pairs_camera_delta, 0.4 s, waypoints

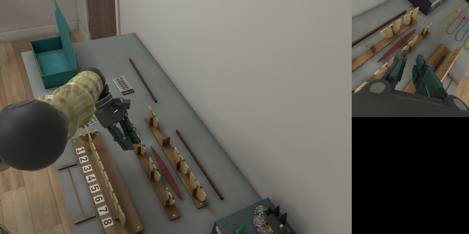R -150 82 1070, 47 82 32, -55 56 -62, 22. Camera 948, 8 -72 -69

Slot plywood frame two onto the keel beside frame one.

position x=+67 y=+29 z=-12 rotation rx=-1.7 ry=+17.4 rz=+18.0
